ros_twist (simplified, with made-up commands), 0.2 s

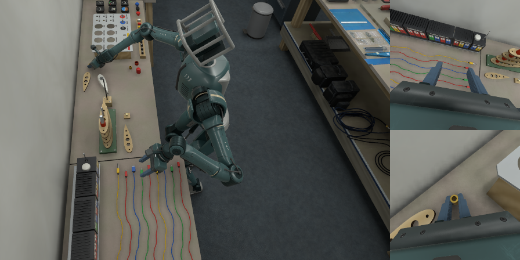R 663 -498 17, 64 -36 -68, -49 -87 0, 16. L 362 440 281, 67 0 -74, 0 -100 1, 59. Base. Camera 346 1002 1357, -18 -55 -81, -98 16 11

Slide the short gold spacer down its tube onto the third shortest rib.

right_twist: {linear: {x: 0.000, y: 0.016, z: 0.056}, angular: {x: -0.01, y: -0.01, z: 0.04}}
right_gripper: {position: 0.009}
left_twist: {linear: {x: 0.000, y: 0.000, z: 0.000}, angular: {x: 0.00, y: 0.00, z: 0.00}}
left_gripper: {position: 0.059}
cmd_vel: {linear: {x: 0.000, y: 0.000}, angular: {z: 0.00}}
